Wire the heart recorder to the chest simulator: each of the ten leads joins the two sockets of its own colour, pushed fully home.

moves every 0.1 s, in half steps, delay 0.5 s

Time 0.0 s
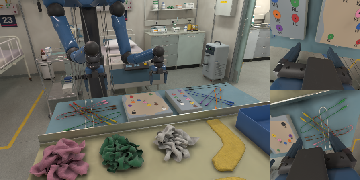C525 R446611478500600500402500480094e400575540 L540634549500600500402500480094e483599600

hold
L503490497496498495500
L509474495488496489500
L515466496486490489500
L516466497486484493500
L519468495488480494500
L525468493485476494500
L528470493482472491500
L528472493481472490500
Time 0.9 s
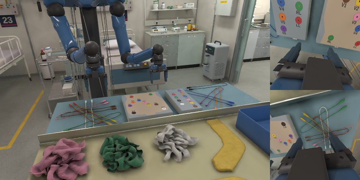C525 R446612478500600500402500480094e400575540 L541631548505600494403504477094e482599601

L531474493479472486500
R498498501 L532474492479472486500
L532472492479474486500
L535474492479474484500
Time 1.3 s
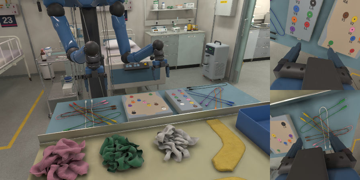C525 R446611478500600500402500480094e400575540 L546624546512598485408505460094e483599601

L535474492479472484500
L533474493479472486500
L532474495480476488500
L532474495483480488500
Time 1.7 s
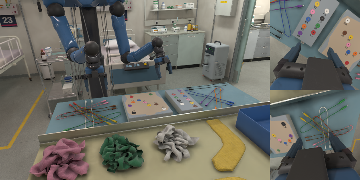C525 R446611478500600500402500480094e400575540 L553618545526593474420505441094e481599603

L523480497489486493500
hold
L502498499499498498500
L500500500
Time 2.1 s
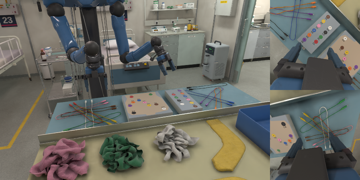C525 R446611478500600500402500480094e400575540 L561612543542584466434502425094e480600605

hold
B500502500
B500506500
B499511500
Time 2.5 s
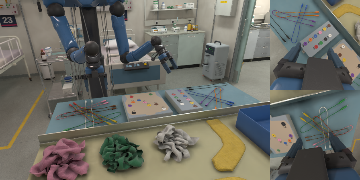C525 R446611478500600500402500480094e400575540 L565609543548580465441500419094e480600605

B499517500
B499523500
B499528500
B498532500
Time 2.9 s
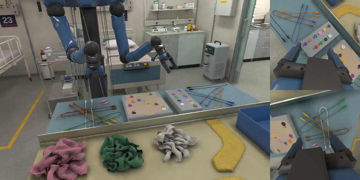C525 R446611478500600500402500480094e400575540 L565609543549580465441500419094e480600605

B498536501
B498540501
B498544500
B498547500
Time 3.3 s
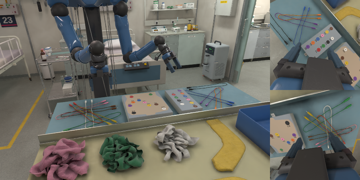C525 R454611480500600500402500480094e407575542 L573608545549580465441500419094e486600607

B497550500
B497552500
B497554500
B497555501
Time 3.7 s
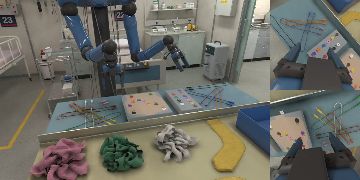C525 R470611485500600500402500479094e423575546 L590609549549580465441500419094e502600611

B497555501
B498555500
B498554500
B497553500
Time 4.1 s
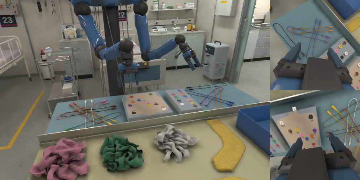C525 R493611490500600500402500479094e444575552 L612609555549580465441500419094e523600617

B497552501
B498549500
B498546500
B498543500
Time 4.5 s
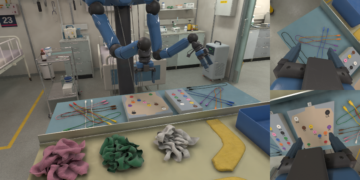C525 R517611497500600500402500479094e468575558 L636609562549580465441500419094e547600623

B498539501
B498534500
B498530500
B499526500
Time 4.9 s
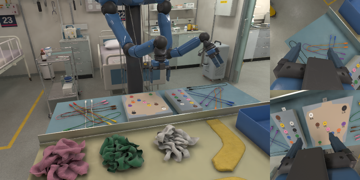C525 R539611503500600500402500479094e491575564 L658609568549580465441500419094e570600629

B499520500
B499514500
B499509500
hold
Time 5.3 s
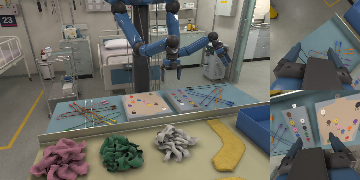C525 R556611507500600500402500479094e508575568 L675609572549580465442500419094e587600634

hold
hold
hold
hold
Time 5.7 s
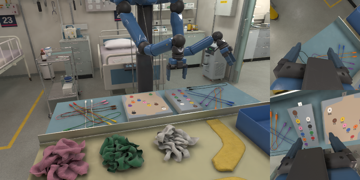C525 R563611509500600500402500479094e517575571 L682609574549580465442500419094e596600636

hold
R482494500488502494500 L486488489498496510460
R455488498478506489500 L465478479495492519460
R429492501477510491500 L448486481495490525460
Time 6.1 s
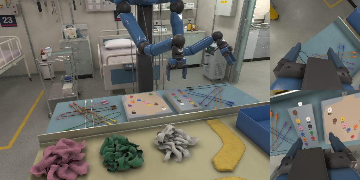C525 R563611509500600500402500479094e518575571 L682609574549580465442500419094e597600636

R410496504479512496500 L437502487494488531500
R403500504483512501500 L437514495494486533461
R401504506487514503500 L439520501494486533500
R403504507488514504500 L441524504494486533500
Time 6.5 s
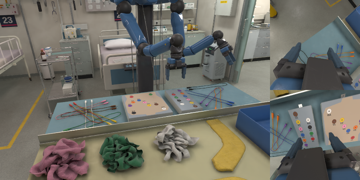C525 R561611509503600494402502480094e516577573 L680607572546582465443496418094e598600636

R401504506488514504500 L444528507497486534500
R400504507491514505500 L442530511498484535500
R397504507494514505500 L443528513499484534500
R397502507495516507500 L445530514499484534500
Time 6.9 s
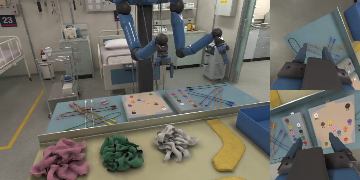C525 R541610510504598479401502489094e504588582 L667608570529589464455480413054e599599634

R398502508498516507500 L445532514501484533500
R400502510499516506500 L447532515501484533500
R400502510499514506500 L450534515501484533500
R400500510495514504500 L451534516502484532500
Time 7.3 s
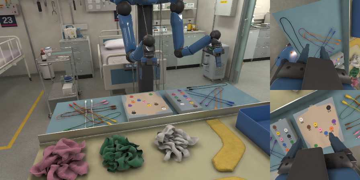C525 R519611511499596471400499500094e494594591 L654615572509593464472468409040e595600636

R400500507491514502500 L450534515502482532500
R400500507490514503500 L451536516502482532500
R400498507487514503500 L454536517504484530500
R398498508487514503500 L454536517505484532500
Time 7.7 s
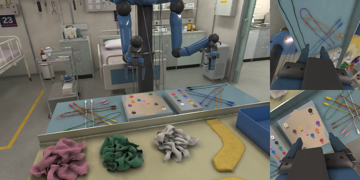C525 R496611513492595470401495512094e486597597 L642622575490593465493464407040e591601640

R398496508487514503500 L455538514508484532500
R400496507487514503500 L456540515509484534500
R399494505488514504500 L457540514509486534500
R401494506488514504500 L460542514511488532500
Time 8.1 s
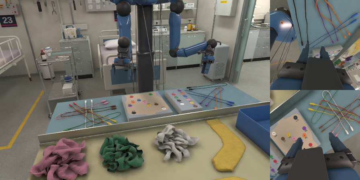C525 R473611515487593465403495522094e481599603 L631630579473589464514467407040e586601644

R401494506487514503500 L463542512512488531500
R407494506487514503500 L468540508514492530500
R417492506487514503500 L475534507513496525500
R434494505487514503500 L487518503507498515500
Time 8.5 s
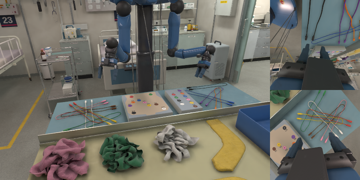C525 R450611516481589457406496533094e477600608 L621639582455582465533478408040e582601647

R451494504490514503500
R476496502494508502500 L501500502
R493498501
L500500500
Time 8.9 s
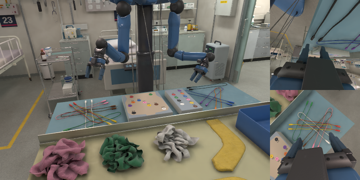C525 R429609518475584451410498543094e474600609 L613648584439573469542497410040e582601647

hold
hold
hold
R500500500 L487508497502502499487
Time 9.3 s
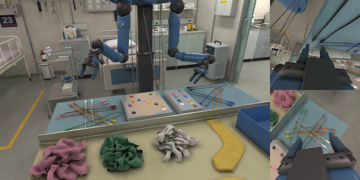C525 R420608518470580448413500550094e473600609 L612649585436571469543500410040e583601646

L478516495503504495500
L475522495502504493500
L479524496502504493500
L486528499502504493500
L494530499502504493500
L497524500
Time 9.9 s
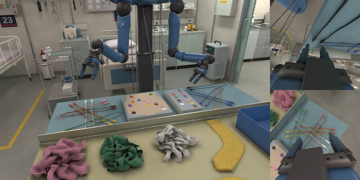C525 R420608518470580448413500550094e473600610 L611650584436571470543500409040e583601646

L500514500
L500506500
L500502500
hold
